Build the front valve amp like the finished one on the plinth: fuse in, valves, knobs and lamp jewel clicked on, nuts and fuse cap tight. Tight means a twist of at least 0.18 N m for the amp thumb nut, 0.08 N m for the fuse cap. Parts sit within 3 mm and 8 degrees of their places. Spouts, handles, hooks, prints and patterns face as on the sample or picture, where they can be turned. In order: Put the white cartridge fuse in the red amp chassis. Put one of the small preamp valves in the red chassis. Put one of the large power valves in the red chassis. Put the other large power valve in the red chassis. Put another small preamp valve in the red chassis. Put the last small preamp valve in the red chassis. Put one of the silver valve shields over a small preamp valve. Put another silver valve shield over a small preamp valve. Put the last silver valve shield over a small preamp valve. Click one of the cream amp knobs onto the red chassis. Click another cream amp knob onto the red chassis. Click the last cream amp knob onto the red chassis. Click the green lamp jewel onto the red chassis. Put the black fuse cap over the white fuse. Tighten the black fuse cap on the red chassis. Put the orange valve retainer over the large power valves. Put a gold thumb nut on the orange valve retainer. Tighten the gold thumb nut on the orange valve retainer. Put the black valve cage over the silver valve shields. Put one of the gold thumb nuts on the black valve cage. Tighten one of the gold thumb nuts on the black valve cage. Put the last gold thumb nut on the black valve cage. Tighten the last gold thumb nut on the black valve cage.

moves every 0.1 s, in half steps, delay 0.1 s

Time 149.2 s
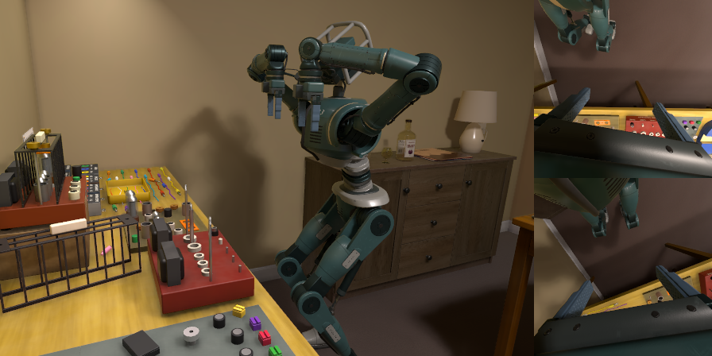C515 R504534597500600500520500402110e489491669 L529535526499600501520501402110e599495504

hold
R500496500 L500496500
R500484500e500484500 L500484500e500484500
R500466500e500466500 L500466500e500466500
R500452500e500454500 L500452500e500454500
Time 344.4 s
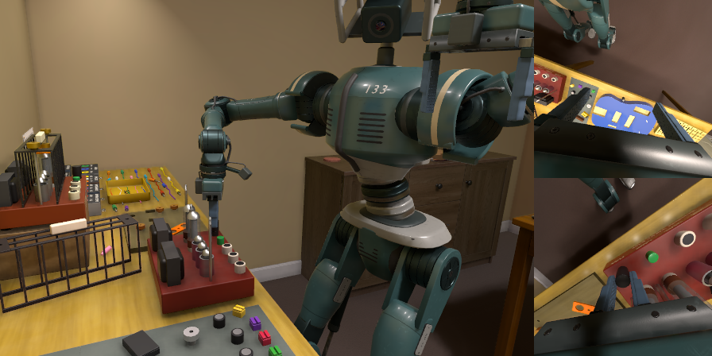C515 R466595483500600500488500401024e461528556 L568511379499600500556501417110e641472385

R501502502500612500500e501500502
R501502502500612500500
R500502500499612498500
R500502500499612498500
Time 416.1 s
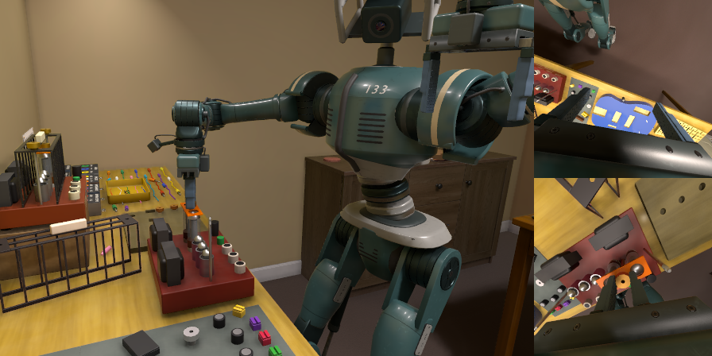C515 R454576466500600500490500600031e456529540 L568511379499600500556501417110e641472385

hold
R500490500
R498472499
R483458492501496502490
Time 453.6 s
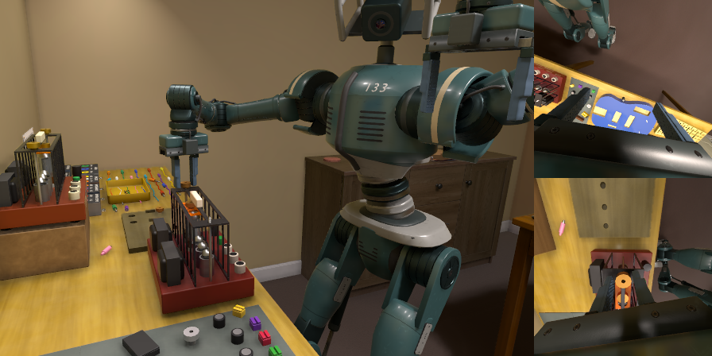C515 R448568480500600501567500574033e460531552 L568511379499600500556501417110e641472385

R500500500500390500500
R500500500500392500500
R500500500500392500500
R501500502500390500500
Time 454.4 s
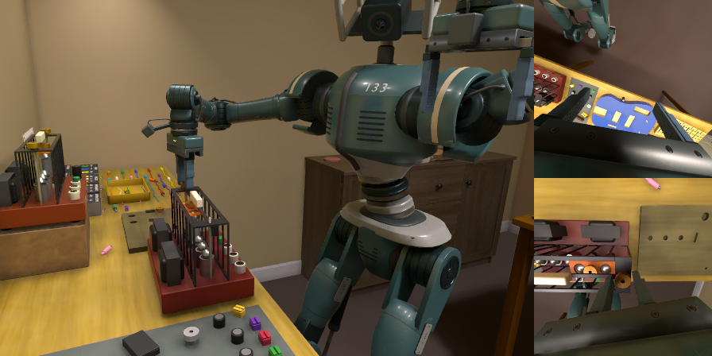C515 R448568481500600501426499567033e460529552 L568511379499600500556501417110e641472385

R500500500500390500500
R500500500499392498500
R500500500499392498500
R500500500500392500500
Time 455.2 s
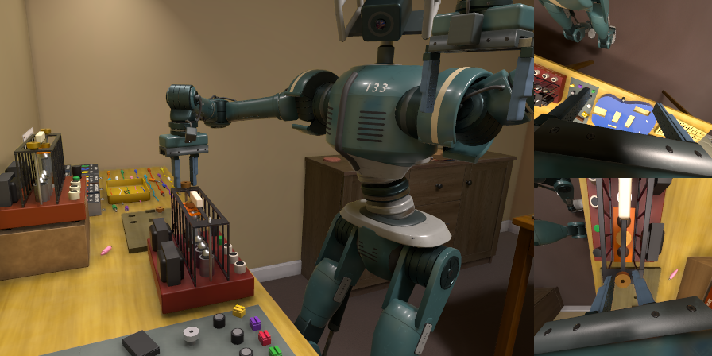C515 R448568481500600501433501426033e459528552 L568511379499600500556501417110e641472385

R500500500500392500500
R500500500500390500500
R500500500500390500500
R500500500499390498500
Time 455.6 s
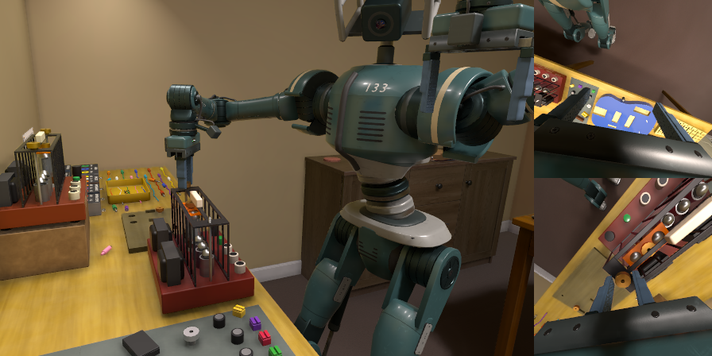C515 R448568481500600501505501400033e459528552 L568511379499600500556501417110e641472385

R500500500499392498500
R500500500500392500500
R500500500500400500500
R500500500500436500500
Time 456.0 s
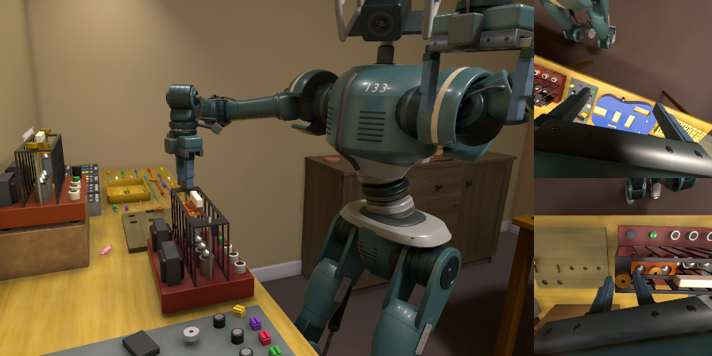C515 R448568481500600501573500432033e459528552 L568511379499600500556501417110e641472385

R500500500500474500500
hold
R500500500500500500467
hold
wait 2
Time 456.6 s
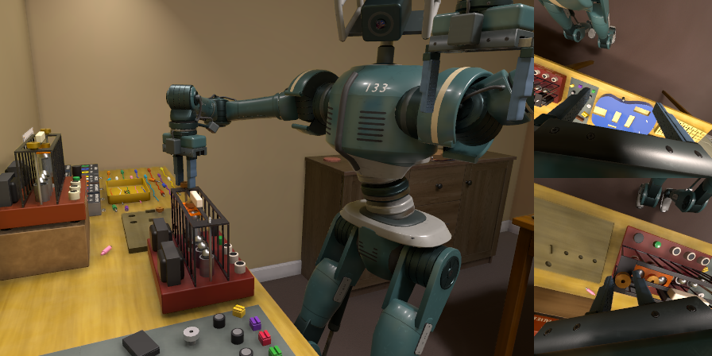C515 R448568481500600501581500441033e459528552 L568511379499600500556501417110e641472385

hold
hold
hold
hold
R500500500500508500500e500494500
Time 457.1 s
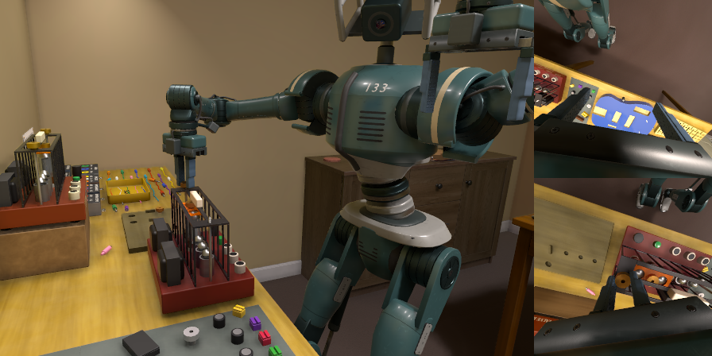C515 R448568481500600501581500441025e459528552 L568511379499600500556501417110e641472385

R500500500500544500500e500496500
R500500500500584500500
R500500500500604500500
R500500500500608500500
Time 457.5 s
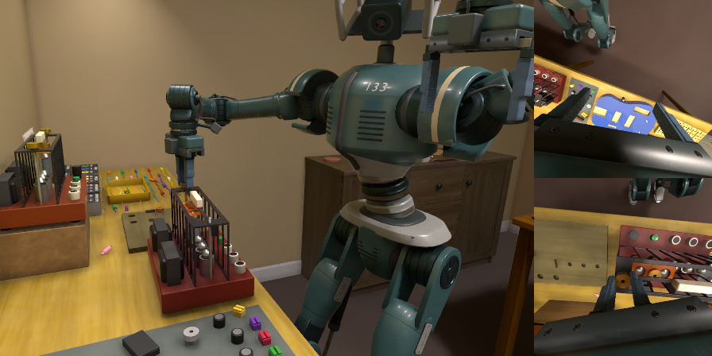C515 R448568481500600501551500414025e460527552 L568511379499600500556501417110e641472384

R500500500500608500500
R500500500500610500500
R500500500502610499500
R500500500502608499500e499494502
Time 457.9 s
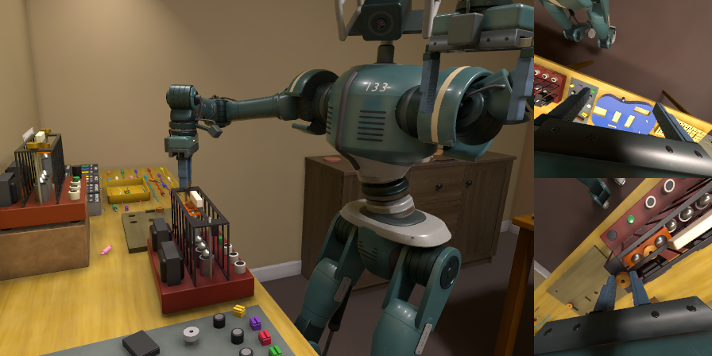C515 R448568481500600500475500403025e460528552 L568511379499600500556501417110e641472384

R500500500502608499500
R500500500502610499500
R500500500502610499500
R500500500502608499500
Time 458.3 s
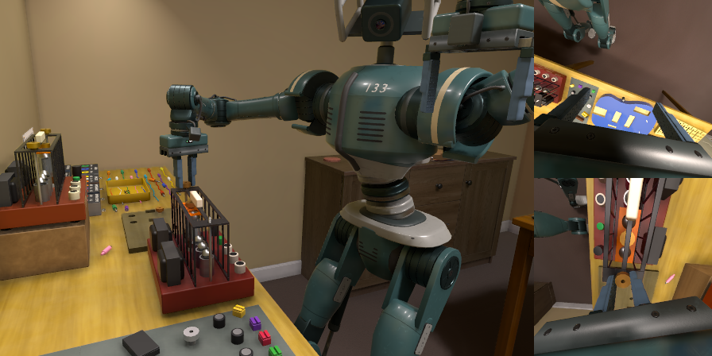C515 R448568481500600500414500449025e460528552 L568511379499600500556501417110e641472385

R500500500500608500500
R500500500500608500500
R500500500500610500500
R500500500500608500500
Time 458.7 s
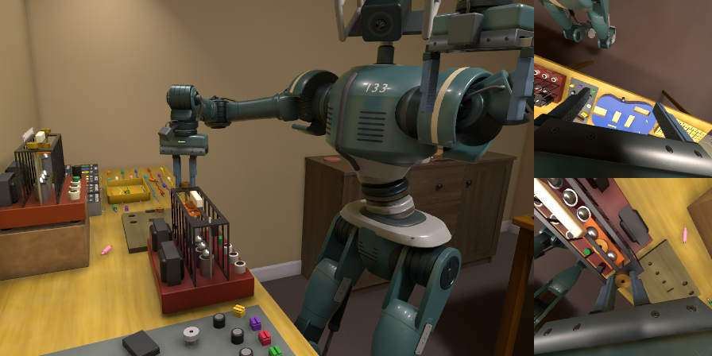C515 R448568481500600500403500524025e460529552 L568511379499600500556501417110e641472385

R500500500500608500500
R500500500500610500500
R500500500500610500500
R500500500500608500500
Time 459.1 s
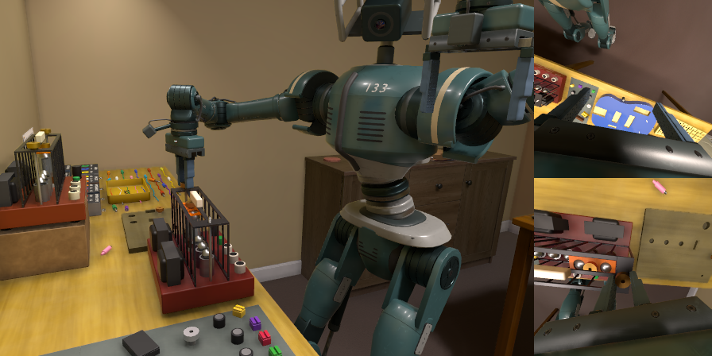C515 R448568481500600500449499586025e460530552 L568511379499600500556501417110e641472385

R500500500500608500500
R500500500500610500500e500498500
R500500500500610500500
R500500500500610500500
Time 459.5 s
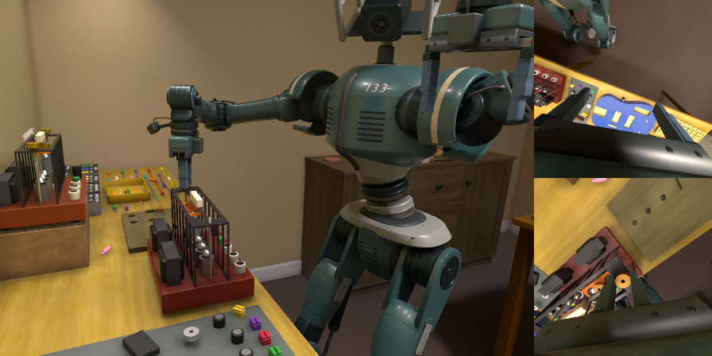C515 R448568481500600501525500597025e460530552 L568511379499600500556501417110e641472385

R500500500500608500500
R500500500500608500500
R500500500500610500500
R500500500500602500500
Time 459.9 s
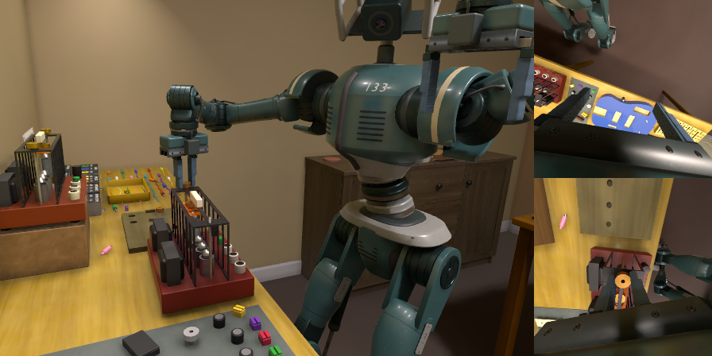C515 R448568481500600501586500551025e460531552 L568511379499600500556501417110e641472385

R500500500500564500500
R500500500500526500500
hold
hold
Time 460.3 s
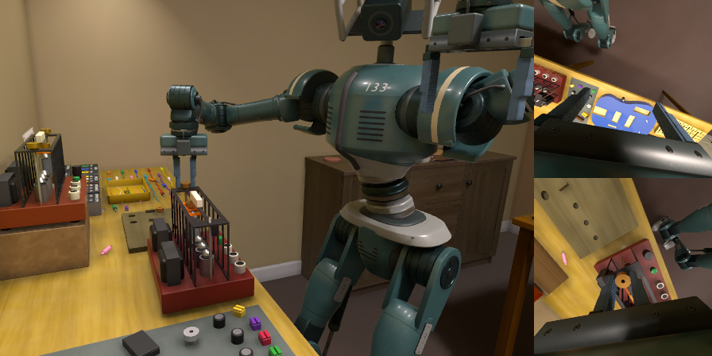C515 R448568481500600501599500515025e460532551 L568511379499600500556501417110e641472385

R500500500500500500510
R500500500500500500508
hold
hold
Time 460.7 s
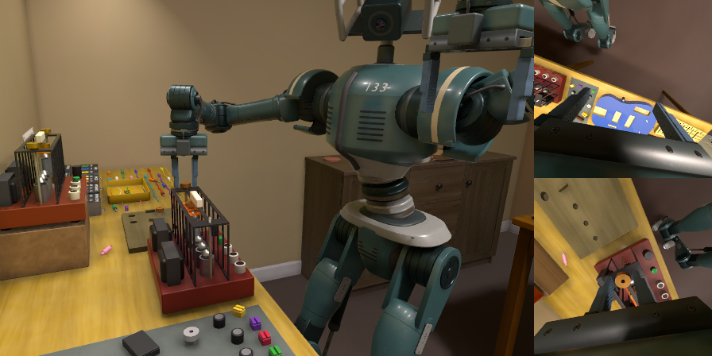C515 R448568481500600501599500514033e460532551 L568511379499600500556501417110e641472385

R500500500500492500500
R500500500500456500500
R500500500500416500500
R500500500500396500500
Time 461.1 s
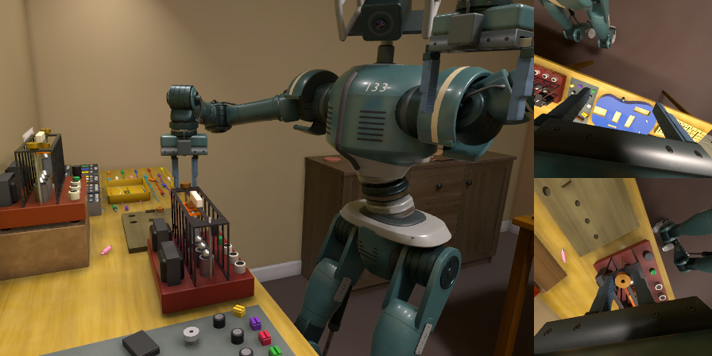C515 R448568480500600501594500534033e460531551 L568511379499600500556501417110e641472385

R500500500500392500500
R500500500500392500500e499490504
R500500500500390500500
R500500500500390500500
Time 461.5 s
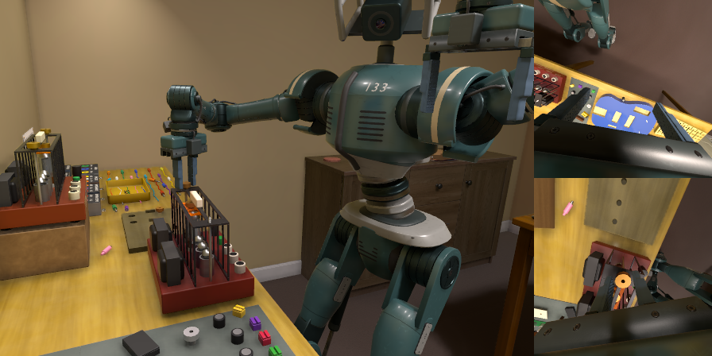C515 R448568481500600501543500590033e460530552 L568511379499600500556501417110e641472385

R500500500500390500500
R498500501500392500500
R500500500500392500500
R500500500500392500500
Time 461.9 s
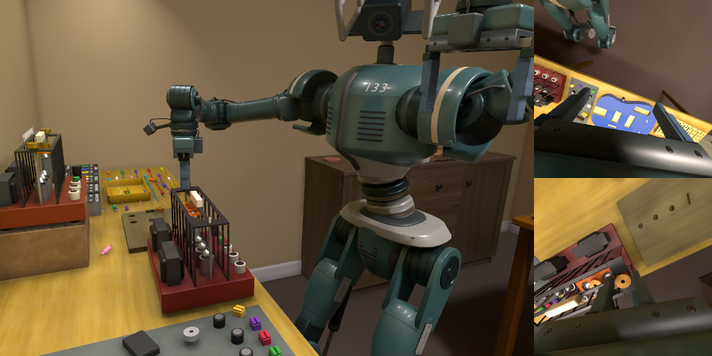C515 R448568481500600501466499594033e460530552 L568511379499600500556501417110e641472385

R500500500500390500500
R500500500500392500500
R500500500499390498500
R500500500499392498500
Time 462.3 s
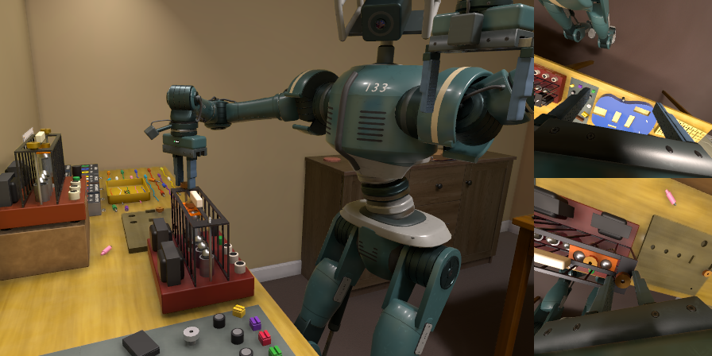C515 R448568481500600501410499543033e460529552 L568511379499600500556501417110e641472385

R500500500500392500500
R500500500500392500500
R500500500500390500500
R500500500500390500500
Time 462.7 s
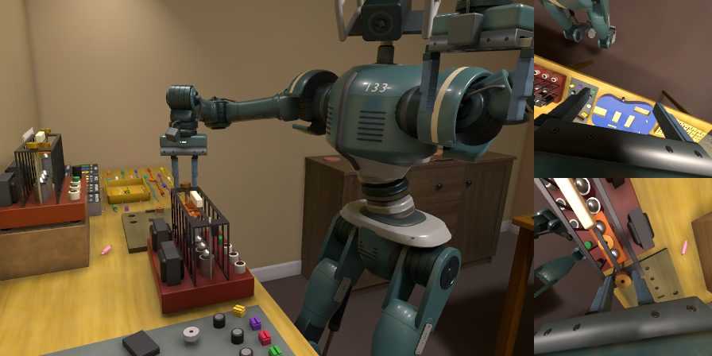C515 R448568481500600501406500466033e460529552 L568511379499600500556501417110e641472385

R500500500500390500500e499490504
R500500500500392500500
R500498500500392500500
R500500500499392498500
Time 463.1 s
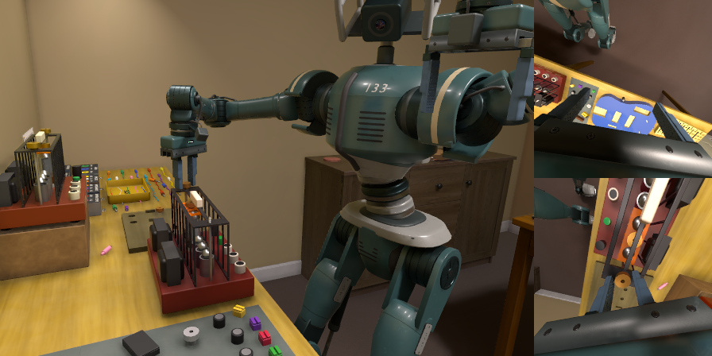C515 R448568481500600501458501409033e459527552 L568511379499600500556501417110e641472385

R500500500499392498500
R500500500500390500500
R500500500500390500500
R500500500500392500500
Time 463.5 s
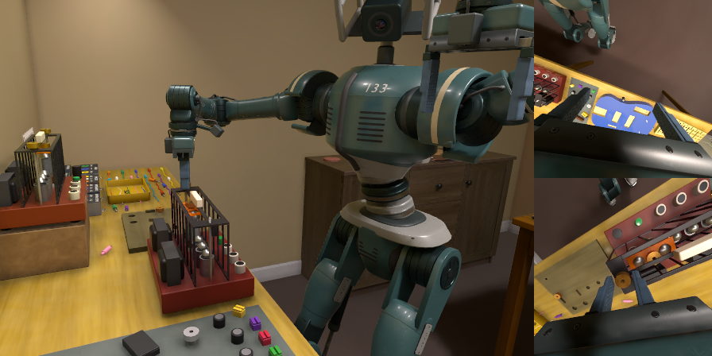C515 R448568480500600501534501406033e459527552 L568511379499600500556501417110e641472385

R500500500500398500500
R500500500500434500500
hold
hold
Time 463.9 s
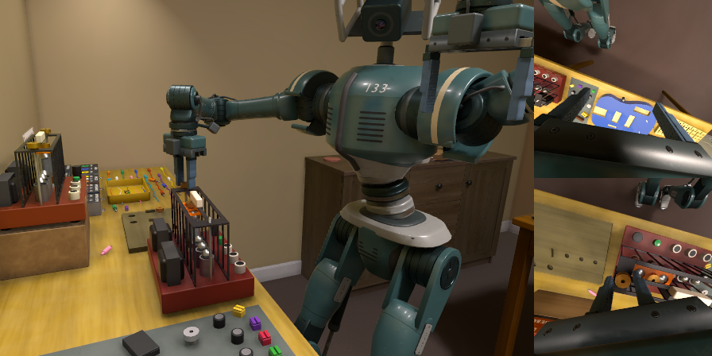C515 R448568481500600501580501441033e459527552 L568511379499600500556501417110e641472385

R500500500500500500467
hold
hold
hold
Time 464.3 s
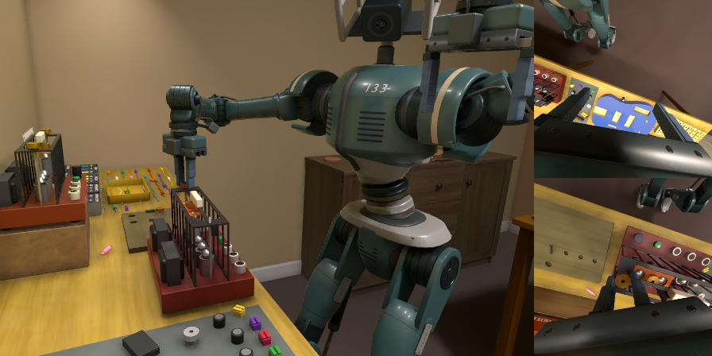C515 R448568481500600501581500441025e459527552 L568511379499600500556501417110e641472385

R500500500500508500500
R500500500500546500500
R500500500500588500500
R500500500500610500500
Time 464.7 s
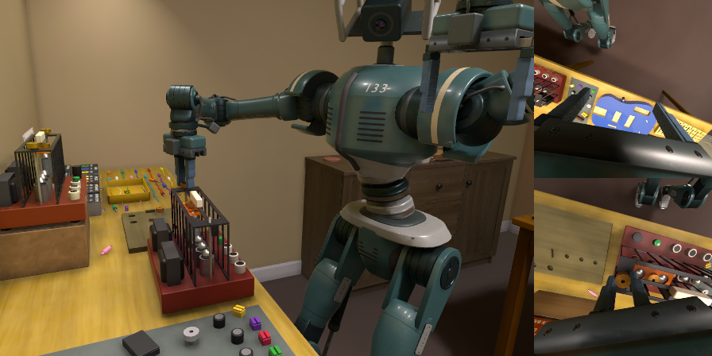C515 R448568481500600501566501425025e459528552 L568511379499600500556501417110e641472385

R500500500500614500500e501496502
R500500500500614500500
R500500500500614500500
R500500500500614500500
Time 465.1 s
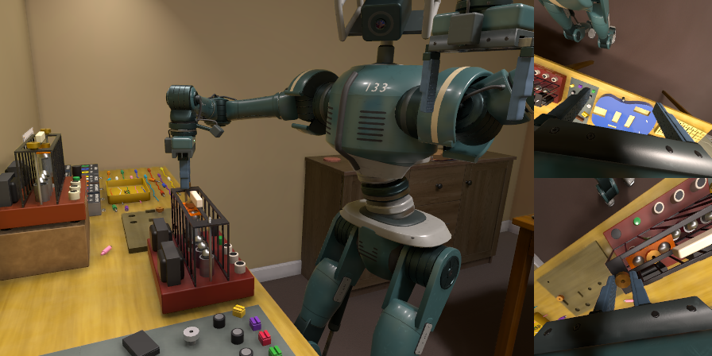C515 R448568481500600501490501401025e460527552 L568511379499600500556501417110e641472385

R500500500500614500500
R500500500500614500500
R500500500502614499500
R500500500502614499500
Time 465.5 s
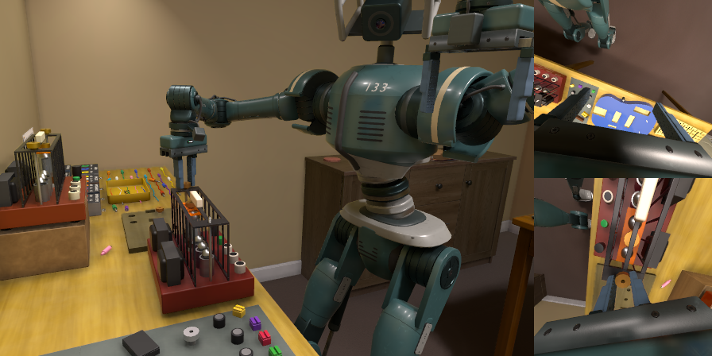C515 R448568481500600500420500439025e460528552 L568511379499600500556501417110e641472385

R500500500500616500500
R500500500500616500500
R500500500502614499500
R500500500500614500500e499498498
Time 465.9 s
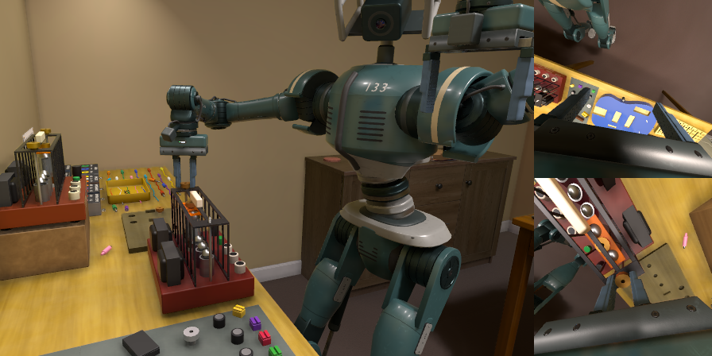C515 R448568481500600500402500517025e460529552 L568511379499600500556501417110e641472385

R500500500500614500500
R500500500500614500500
R500500500500608500500
R500500500500572500500
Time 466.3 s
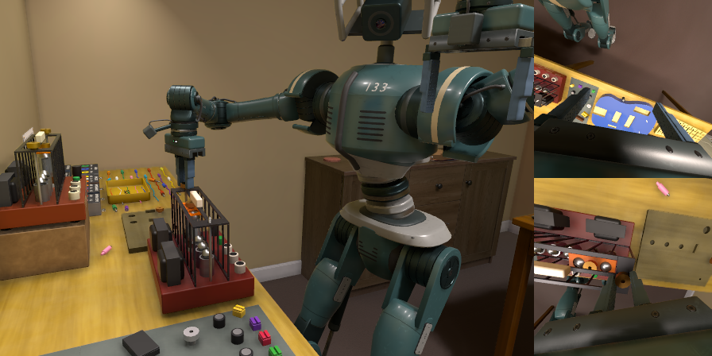C515 R448569481500600500445500583025e460530552 L568511379499600500556501417110e641472385

hold
hold
hold
R498500501500532500500
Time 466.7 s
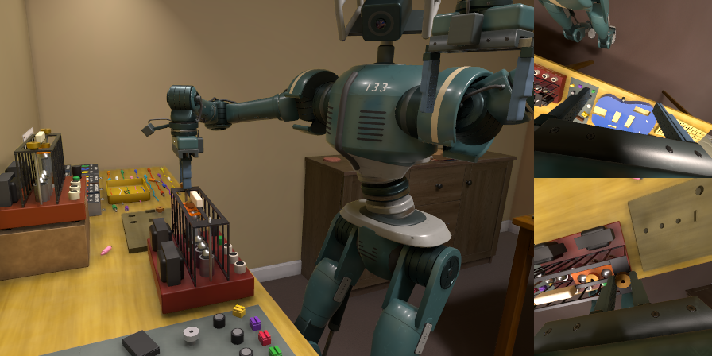C515 R448568481500600500464500593024e460530552 L568511379499600500556501417110e641472385

R498500501500558500500
R500500500500546500500
hold
hold
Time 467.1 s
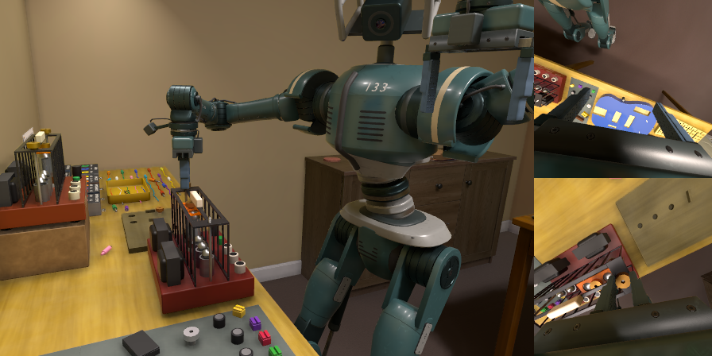C515 R448568481500600500490500599023e460530552 L568511379499600500556501417110e641472385

hold
R500500500500504500512
hold
hold
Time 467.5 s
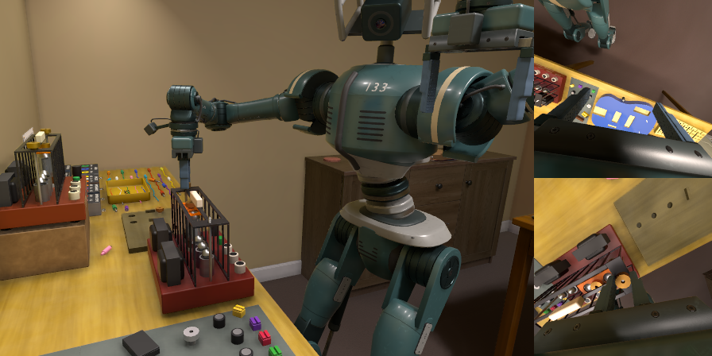C515 R448568481500600500491500600034e460530552 L568511379499600500556501417110e641472385

hold
R501490502
R499472502500498500500
R494462510500488500500
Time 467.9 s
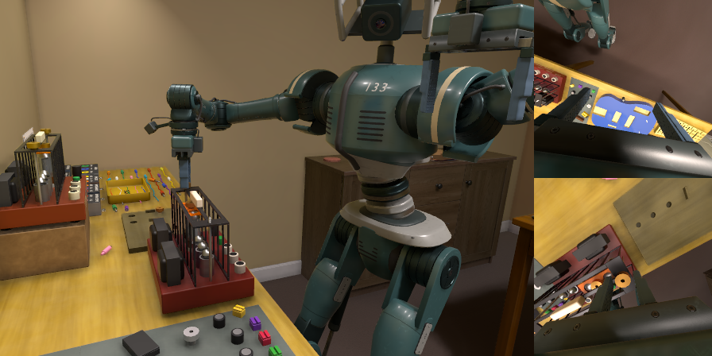C515 R448566481500600500491500600035e460529552 L568511379499600500556501417110e641472385

R488466522500476500500
R482478532500466500500
R481490536500462500500
R481498536500462500500
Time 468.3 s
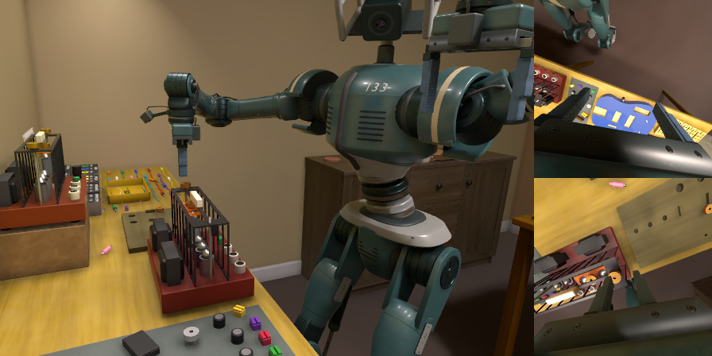C515 R445561487500600500470500595035e461527556 L568511379499600500556501417110e641472385

R481504536500462500500
R479508537500460500500
R479510537500460500500
R481510536500462500500
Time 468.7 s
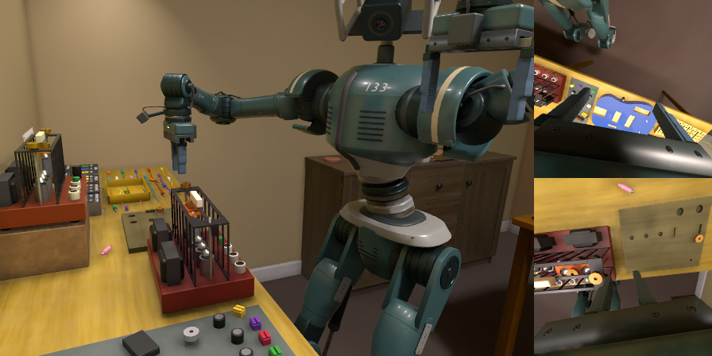C515 R441562494500600500444500583035e464526562 L568511379499600500556501417110e641472385

R481510536500462500500
R481512536500462500500
R479514537500462500500
R479516537502460499500
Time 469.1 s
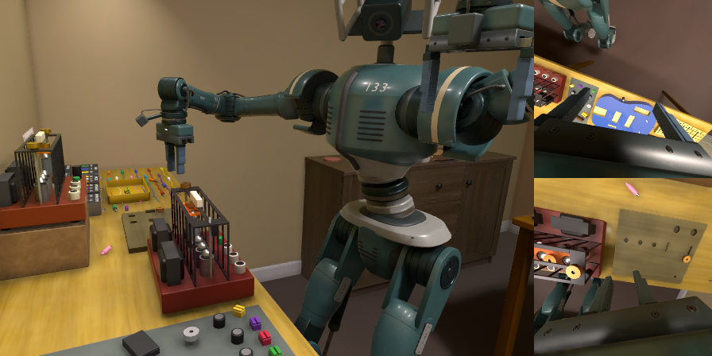C515 R437565502500600500424500564035e468525568 L568511379499600500556501417110e641472385

R481516536500460500500
R481516536500460500500
R481516536501462502500
R481518536501462502500
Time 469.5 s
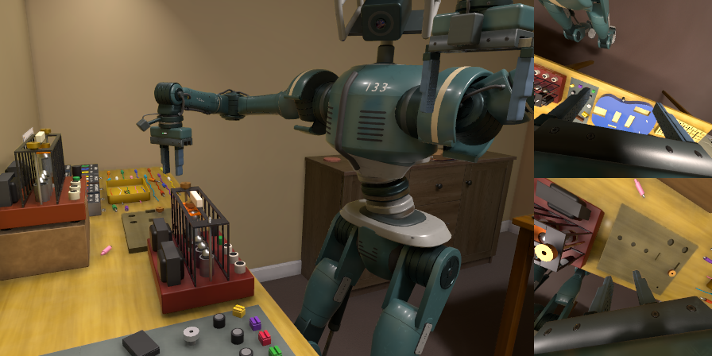C515 R433568510500600500408500540035e471524572 L568511379499600500556501417110e641472385

R481518536500462500500
R479518537500462500500
R479520537500460500500
R481522536500460500500
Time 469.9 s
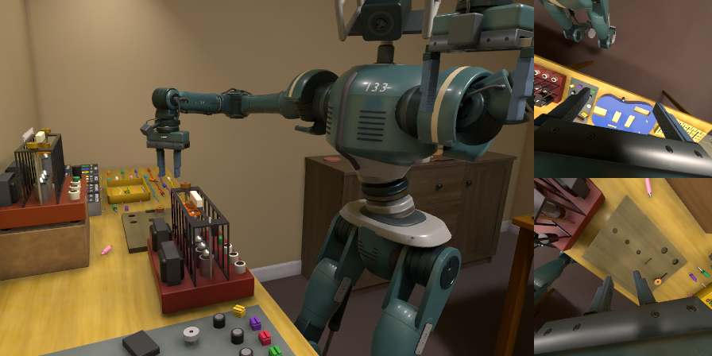C515 R428572517500600501401500513035e474522576 L568511379499600500556501417110e641472385

R481522536500462500500
R481522536500462500500
R481522536500460500500
R481524536500460500500
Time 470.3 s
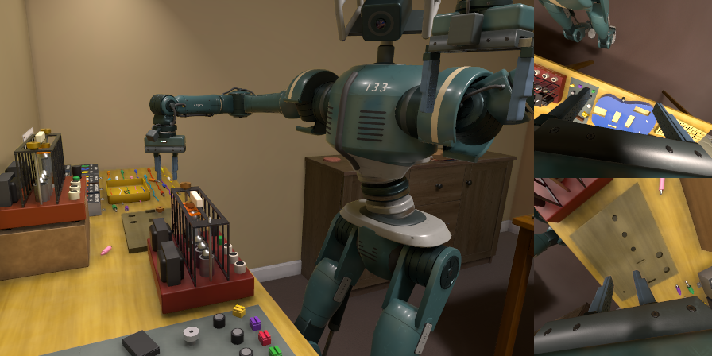C515 R425577525500600500401500485035e476522578 L568511379499600500556501417110e641472385

R481524536500462500500
R479524537500462500500
R481526535500460500500
R481528535500460500500
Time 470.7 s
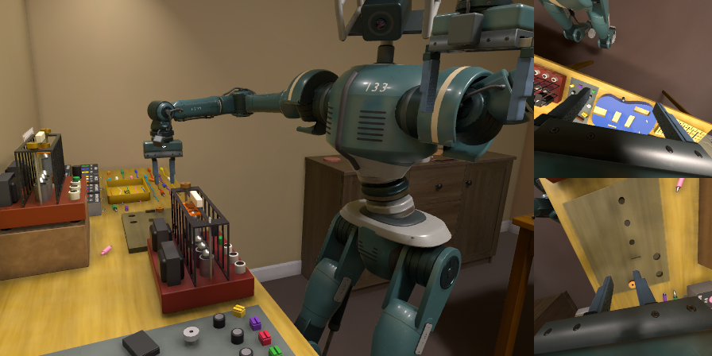C515 R420582533501600501409501458035e477521580 L568511379499600500556501417110e641472385

R481528536501462502500
R481530536501462502500
R481530536500462500500
R481532536500460500500
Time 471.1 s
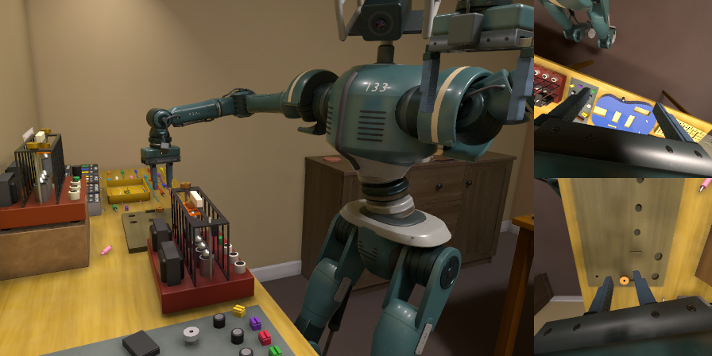C515 R416588540500600501425501434035e478522580 L568511379499600500556501417110e641472385

R481536536500460500500
R481542536500462500500
R481548535500462500500
R485552529500468500500
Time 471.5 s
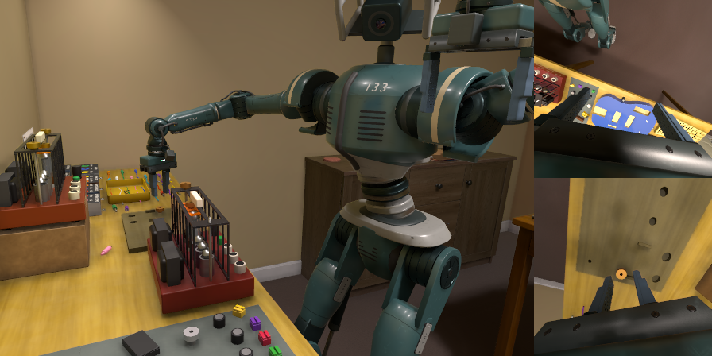C515 R412597548500600501446501416035e477524579 L568511379499600500556501417110e641472385

R490546517500480500500
R496534507501490502500
R499520502
R501508502
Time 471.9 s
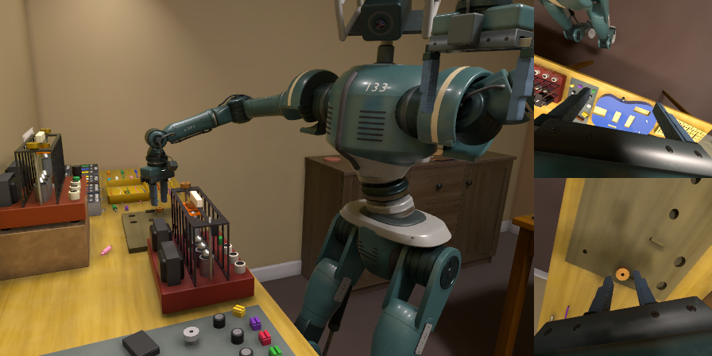C515 R411604551500600501455501411035e476526578 L568511379499600500556501417110e641472385

R500502500
hold
hold
R500500500
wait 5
R500510500500506500500
R500520500500512500500
